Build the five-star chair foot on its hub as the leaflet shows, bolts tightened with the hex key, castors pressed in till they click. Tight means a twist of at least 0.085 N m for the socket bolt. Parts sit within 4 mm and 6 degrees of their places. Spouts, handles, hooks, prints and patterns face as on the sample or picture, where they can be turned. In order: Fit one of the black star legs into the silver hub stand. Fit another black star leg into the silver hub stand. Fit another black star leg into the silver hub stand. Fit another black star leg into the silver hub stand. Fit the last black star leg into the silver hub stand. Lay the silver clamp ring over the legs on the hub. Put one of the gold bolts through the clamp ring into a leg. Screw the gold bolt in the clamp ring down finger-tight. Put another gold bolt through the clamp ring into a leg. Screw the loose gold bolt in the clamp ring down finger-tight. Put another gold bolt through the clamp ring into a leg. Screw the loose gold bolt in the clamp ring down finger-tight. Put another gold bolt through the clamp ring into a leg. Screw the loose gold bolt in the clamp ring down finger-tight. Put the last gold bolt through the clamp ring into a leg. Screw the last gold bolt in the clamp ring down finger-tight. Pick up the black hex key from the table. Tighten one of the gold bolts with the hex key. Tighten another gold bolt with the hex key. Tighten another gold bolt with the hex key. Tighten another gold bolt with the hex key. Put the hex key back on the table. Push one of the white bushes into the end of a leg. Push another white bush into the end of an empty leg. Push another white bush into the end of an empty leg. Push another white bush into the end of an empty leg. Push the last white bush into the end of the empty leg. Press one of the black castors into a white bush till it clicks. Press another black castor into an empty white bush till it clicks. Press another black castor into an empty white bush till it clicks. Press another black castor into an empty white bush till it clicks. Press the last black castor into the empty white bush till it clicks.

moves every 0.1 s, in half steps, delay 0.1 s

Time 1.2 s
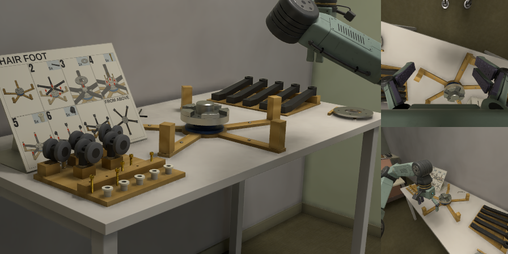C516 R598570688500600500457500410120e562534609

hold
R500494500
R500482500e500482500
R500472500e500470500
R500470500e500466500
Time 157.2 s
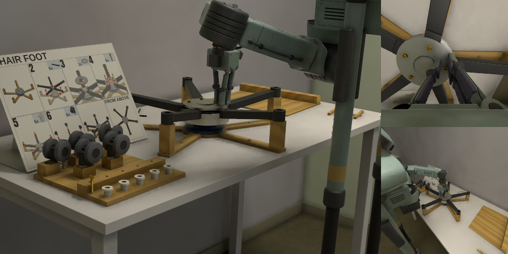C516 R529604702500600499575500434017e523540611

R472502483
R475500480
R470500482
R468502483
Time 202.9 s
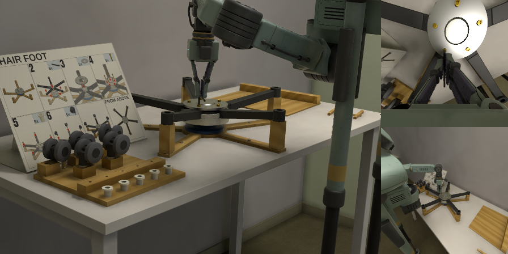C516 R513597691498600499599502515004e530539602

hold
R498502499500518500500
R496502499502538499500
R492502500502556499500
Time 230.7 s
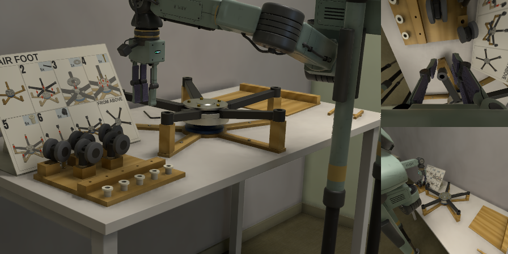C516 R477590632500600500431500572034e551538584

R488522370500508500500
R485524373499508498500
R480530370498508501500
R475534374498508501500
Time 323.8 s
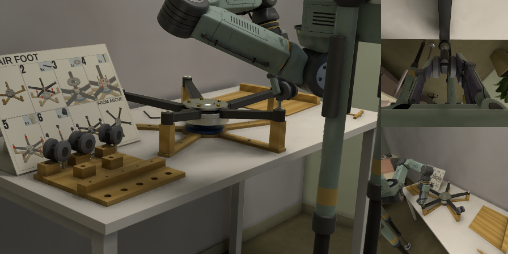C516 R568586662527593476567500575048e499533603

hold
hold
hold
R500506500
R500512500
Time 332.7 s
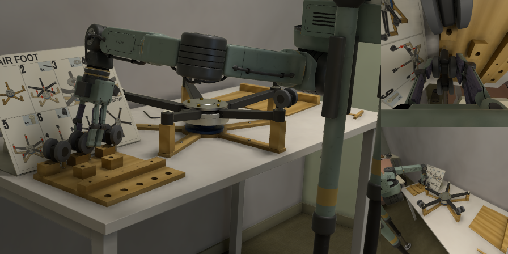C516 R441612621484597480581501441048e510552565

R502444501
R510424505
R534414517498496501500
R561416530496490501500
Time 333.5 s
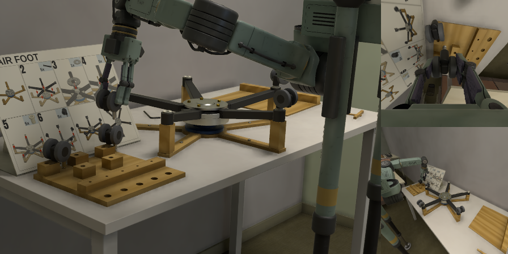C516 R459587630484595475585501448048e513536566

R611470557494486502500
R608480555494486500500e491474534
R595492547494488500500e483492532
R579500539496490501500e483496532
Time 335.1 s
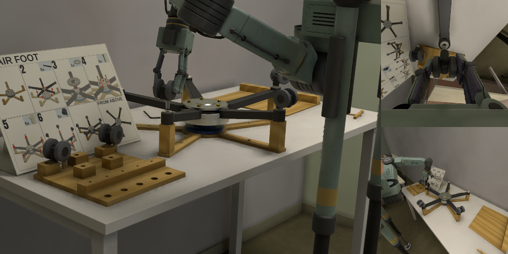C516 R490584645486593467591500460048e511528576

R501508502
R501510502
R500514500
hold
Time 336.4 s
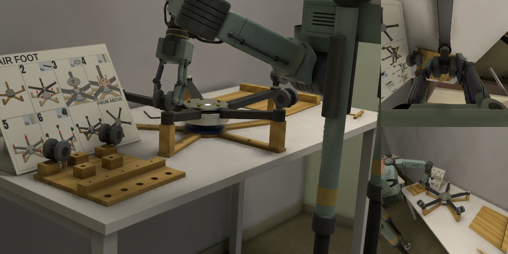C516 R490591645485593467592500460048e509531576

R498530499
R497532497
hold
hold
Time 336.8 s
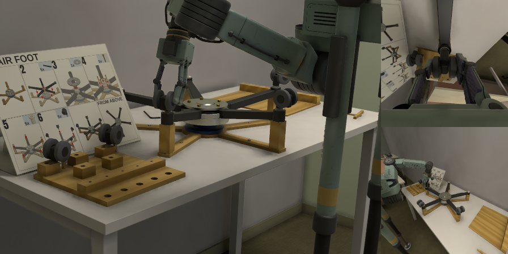C516 R490591645485593466591500460048e509531577

R498518499
R498506501
R500500500
R500496500
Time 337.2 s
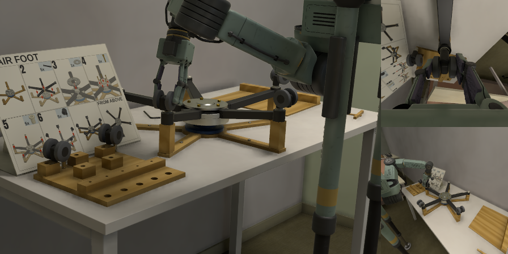C516 R490591645484593466591501460048e510531576

hold
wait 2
R498498501501500498510
R498500501501500498507
R500500500
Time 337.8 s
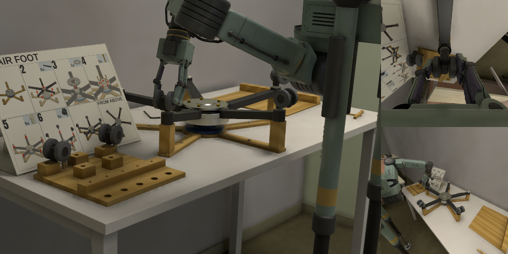C516 R490591645485593466592500460049e510531576

R502502499502502499500
hold
R500500500
hold
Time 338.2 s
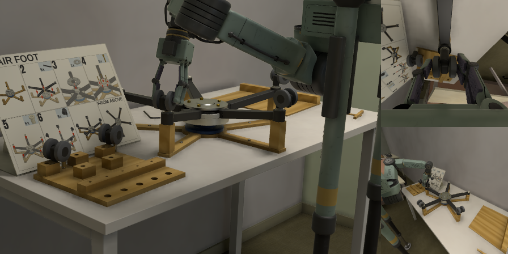C516 R490591645485593467591500459055e510531576

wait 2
R503492510
R508482519500500500509
R510462533
R502446533
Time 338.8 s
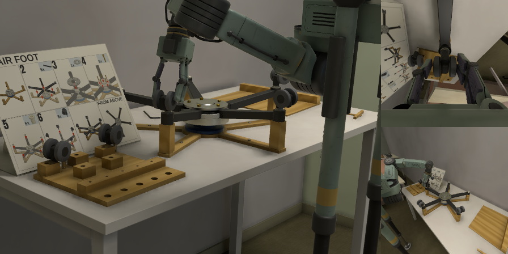C516 R491588648485593467591500459057e509529579

R467444502502502499500
R429458457503502497500
R404472424505502496500
R401482421506504498500
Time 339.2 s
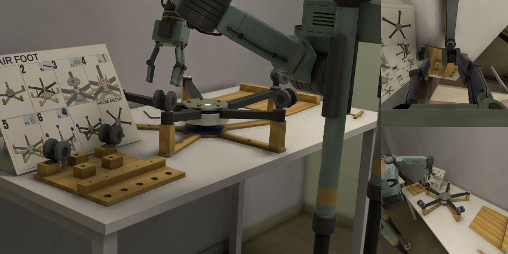C516 R482578645486594469591500458064e511529575

R401494421504504499500
R401506421502504499500
R401516421502504499500
R399524422504504501500
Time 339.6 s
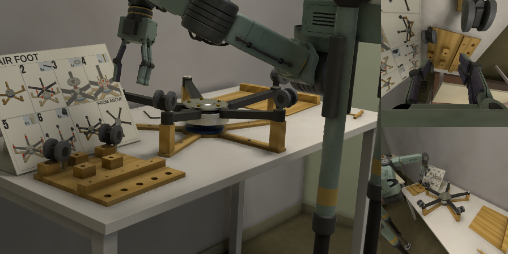C516 R465577631487595472590499456064e513532569

R399532420504504501500
R404540424504504499500
R407550426502504499500
R413558432502504501500
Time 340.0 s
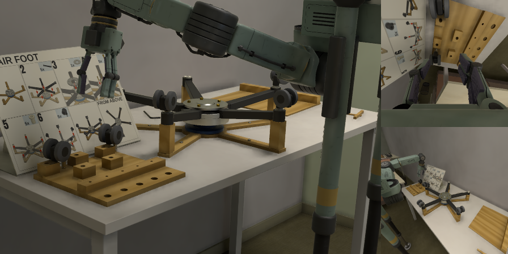C516 R442584613488596476589499454064e512541565

R432560447502504501500
R451558462
R476548482
R489536493
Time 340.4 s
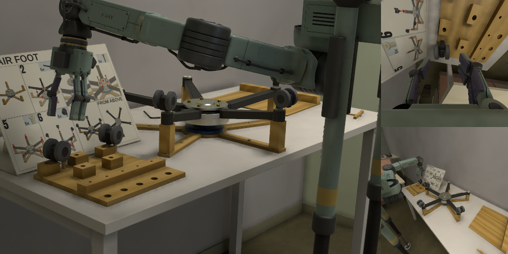C516 R430594604489597478588499452064e510546565

R498520499
hold
hold
hold
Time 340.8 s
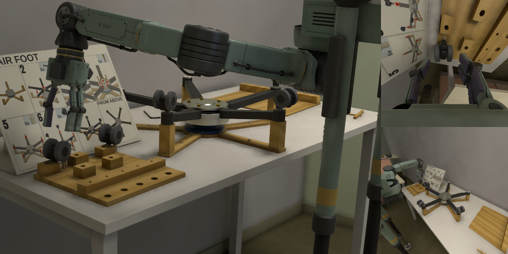C516 R429599603488597477588500452064e510548565

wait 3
R500510500502500499500
R499520502
R499532502
R497540503
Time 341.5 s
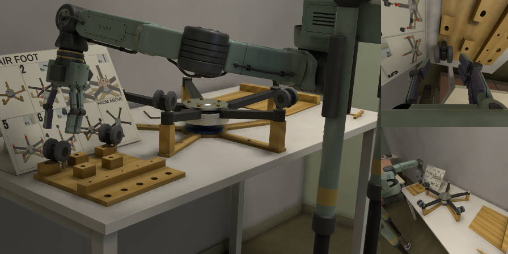C516 R429601603488597478588500452064e510549565

R498544501
R498544501
R500534500
R500526500
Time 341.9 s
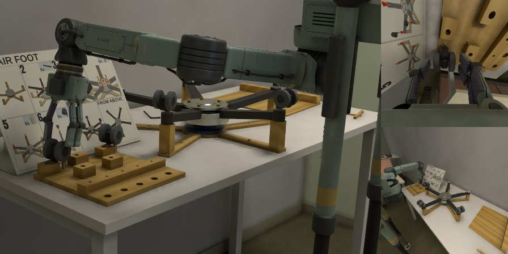C516 R428610603488597478588500452064e509554564

hold
hold
R500500500
R500500500500500500460
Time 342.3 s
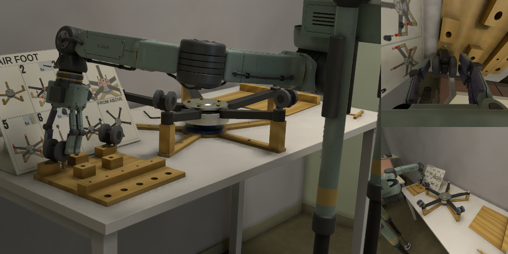C516 R428613603488597478588500452064e509555564

R500500500500500500460
R500500500500500500460
R500500500500500500460
R500500500500500500460
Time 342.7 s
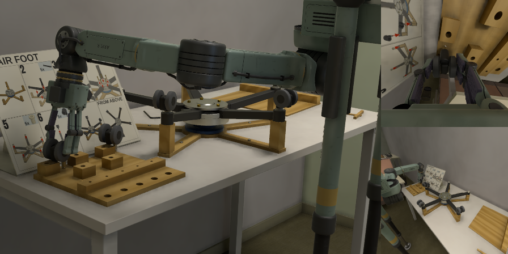C516 R428613603488597478588500452049e509555564

R500500500500500500490
R500500500500500500490
R500500500500500500490
hold
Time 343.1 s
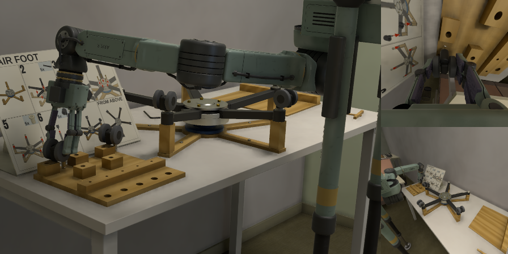C516 R428613603488597478588500452048e509555564

hold
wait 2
R500488500
R501472502
R503446503
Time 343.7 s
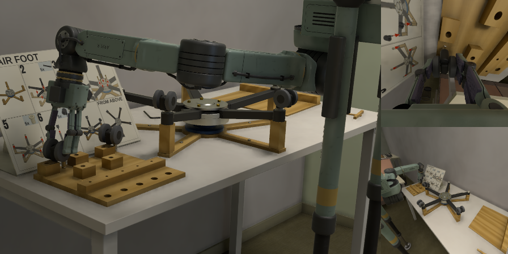C516 R428612603488597478588500452048e509555564

R508426512500502500500e502472506
R524418537500512500500
R542426565499522502500
R556438583499530502500
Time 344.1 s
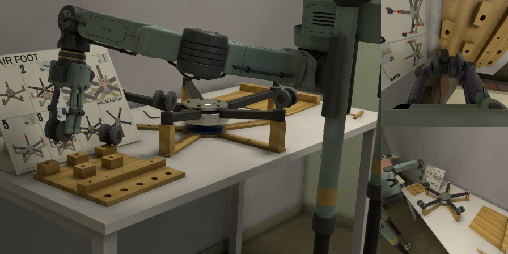C516 R431599606487597479586500449048e510549565

R563448592499530502500
R565454599498532501500
R566458603498532501500
R565462606499532502500
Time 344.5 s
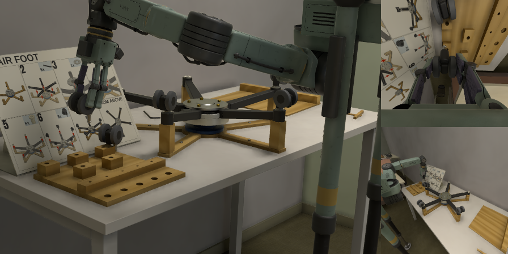C516 R445586627480596481571501430048e510540568

R564468608499532502500
R559476607499532502500
R556482611500532500500
R558486616501534502500
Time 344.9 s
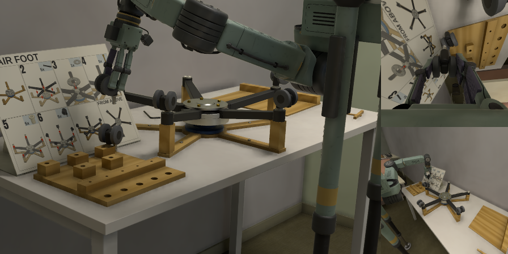C516 R456581646474595484556502417048e508537574

R555490615499532502500
R553496616499532502500
R552500616499532502500e473498583
R550500619499534502500
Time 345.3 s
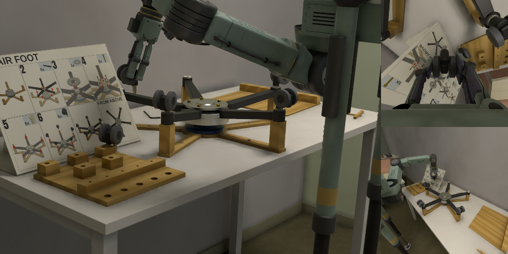C516 R469579673469595490533501406048e501534593

R543498615499532502500
R519498613501532502500
R489502602501532504500
R458506590501530504500
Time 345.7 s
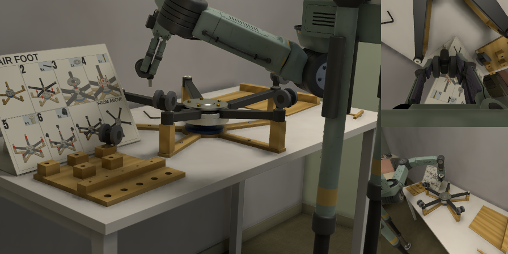C516 R475578693467594495513500401048e499533607

R441506574499526504500
R428506559501522502500
R427506543501516502500
R426504524
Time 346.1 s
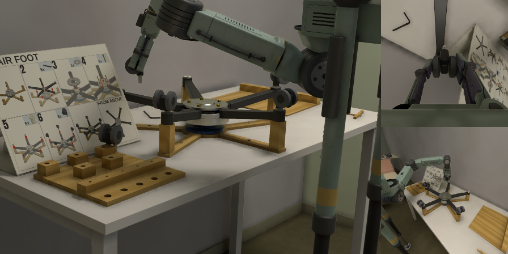C516 R463580711465594502493499400048e497537622

R431506512
R451512504
R475520499501500502500
R491514497
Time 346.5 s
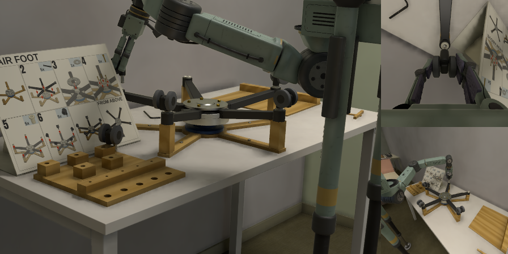C516 R452581714465594503491499400048e496539626

R495506497
hold
hold
hold
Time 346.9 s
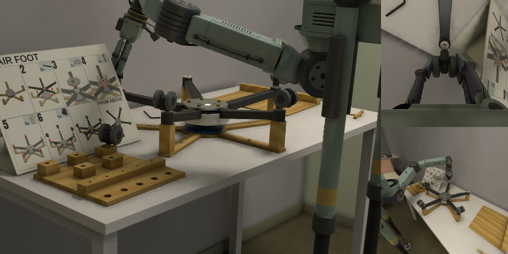C516 R451583714464593503490500400048e496540626

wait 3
R499502498501500502500
R499504498
R500506500
R500508500
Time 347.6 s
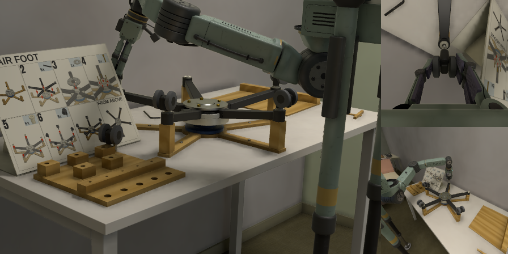C516 R451584714464593503491500400048e496540625

R500512500
R500514500
hold
hold
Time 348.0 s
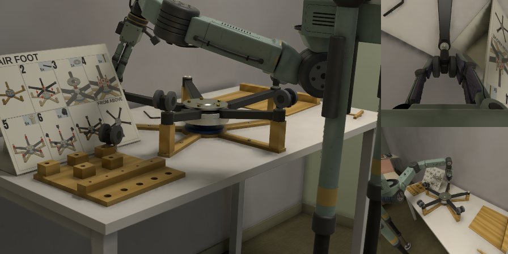C516 R451586714464593503490500400048e496541625

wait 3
R500508500
R500516500
R500524500
R500524500
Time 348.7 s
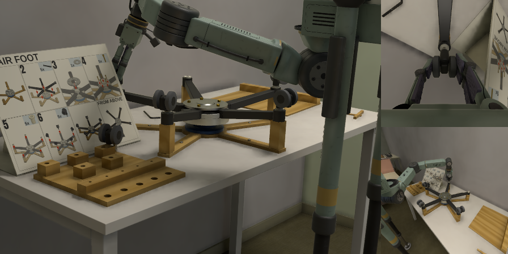C516 R451589714464593503490500400048e495542625

R500526500
R498526501
R498534499
R496540499
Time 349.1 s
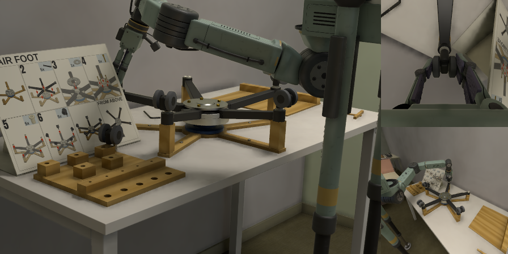C516 R451591714463593504490500400048e495543624

R496542499
hold
hold
R498524499
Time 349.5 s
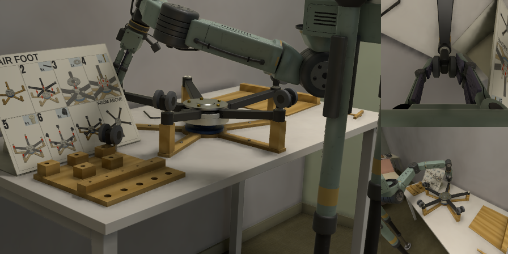C516 R451591714462592504490500400048e495543624

R500508500
R500500500
R500496500
hold
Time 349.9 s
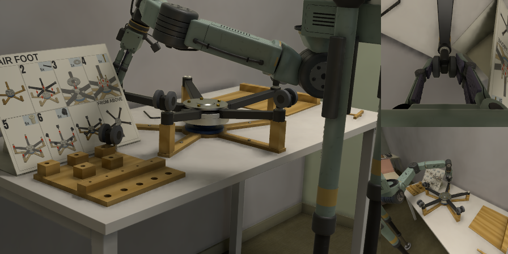C516 R451591714462593504490500400048e495543624

hold
hold
R500498500499500498510
R500498500499500498507
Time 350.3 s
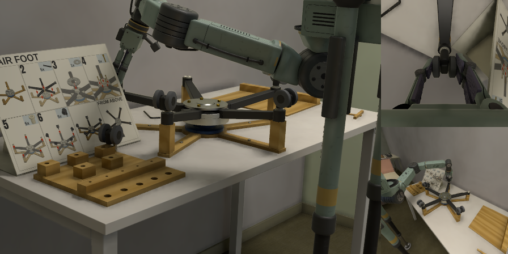C516 R451591714463593504490500400048e495543624

R500500500
R500502500
hold
hold
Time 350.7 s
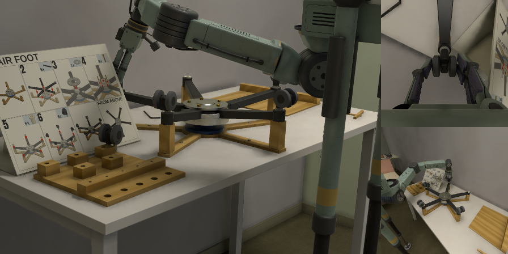C516 R451590714463593504490500400055e495543624

R510494499
R520486498
R541470496e503486491
R555458488499498498509e505480488
R554450463499486498500
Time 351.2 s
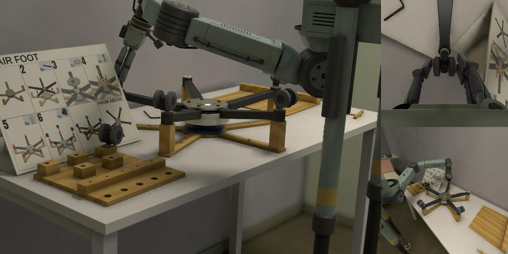C516 R457586713463593504490500400055e496540622

R538450432499470496500
R513458404501454496500
R495468385500444494500
R486486377500442494500
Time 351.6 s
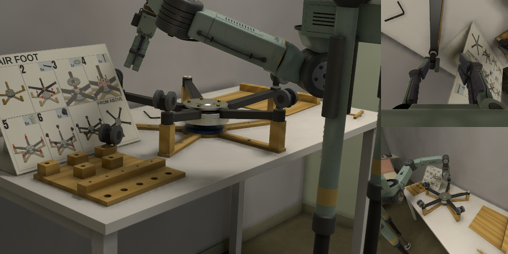C516 R463578701465594498509501400064e497535615

R484500377500440494500
R483514374502440493500
R483524374502440493500
R487536379502440493500
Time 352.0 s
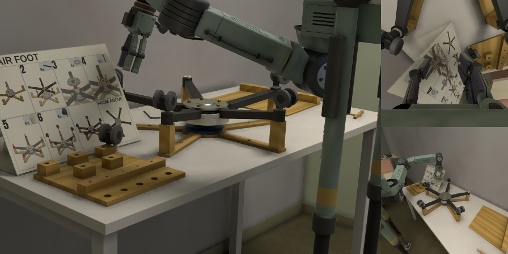C516 R460577677472595486548501412064e500533599

R486544385503440495500
R486554389503442495500
R487558402503446497500
R492560423501456498500
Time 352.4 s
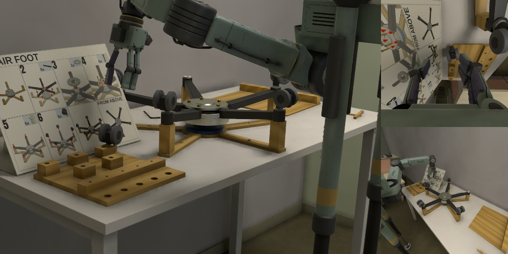C516 R457587650485596478583501444064e505538580

R495556449501470498500e505534467
R497546476499486498500
R500534492
R499516498
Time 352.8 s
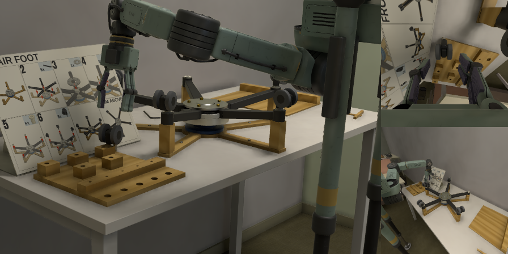C516 R456598641490597477592500460064e505543575

R500506500
hold
hold
hold
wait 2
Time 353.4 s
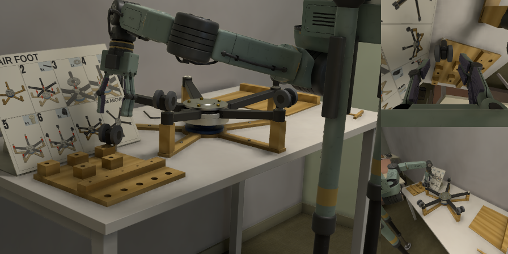C516 R456599641490597477591500460064e505544575

R500508500
R498518501
R498532501
R499540502
R499546502
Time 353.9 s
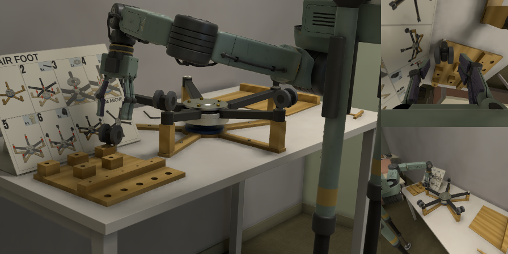C516 R456602641490597477591500460064e505545575

R499544502
R500536500
R500524500
R500512500
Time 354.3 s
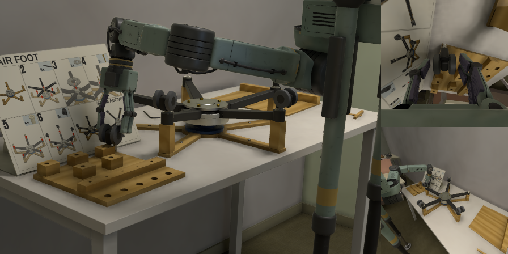C516 R456612641490597477591500460064e503550575

R499504498502500499500
hold
R500500500500500500460
R500500500500500500460
